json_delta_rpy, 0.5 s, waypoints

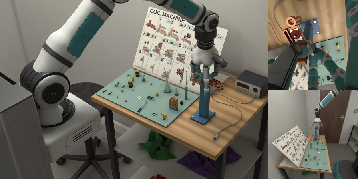R 650 -124 200, 1 0 -100, -42 91 -1, 2, tips 0 -8 146, 89 -29 145, 5 7 146, -6 8 146, -90 -29 145. Base. Camera -444 -944 1162, 54 60 -59, 71 -70 -6

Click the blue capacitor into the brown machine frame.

{"arm": {"position": {"x": 0.4, "y": 0.3, "z": 3.8}, "rotation": {"roll": 0.1, "pitch": 0.2, "yaw": 0.0}, "grip": 0.03, "thumb": {"thumb_x": 0.0, "thumb_y": 20.0, "thumb_z": -14.0}, "index": {"index_x": 0.1, "index_y": 0.1, "index_z": 0.2}, "middle": {"middle_x": -11.0, "middle_y": -15.0, "middle_z": -12.0}, "ring": {"ring_x": 11.0, "ring_y": -15.0, "ring_z": -11.0}, "little": {"little_x": 0.1, "little_y": 0.1, "little_z": 0.1}}, "base": {"forward": 0.0, "left": -0.1, "turn_left": 0.0}}
